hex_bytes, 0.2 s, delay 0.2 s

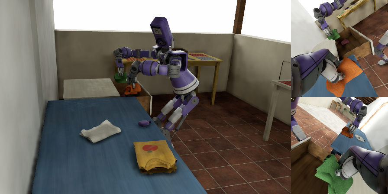R -205 618 2433, 0 100 0, 27 0 -96, 11, tips 17 36 123, 20 62 126, 4 62 125, -13 59 122. L -77 617 2043, 0 100 0, 39 0 -92, 14, tips 18 -34 124, 22 -63 126, 5 -62 125, -13 -58 122. Base. Camera 1560, 1 32 95, 100 -5 0

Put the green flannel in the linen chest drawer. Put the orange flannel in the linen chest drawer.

800800800800800800FFF800800800800800800800800800800800800800800800800800800FE68008008008008008008008008008008008007FE71C800
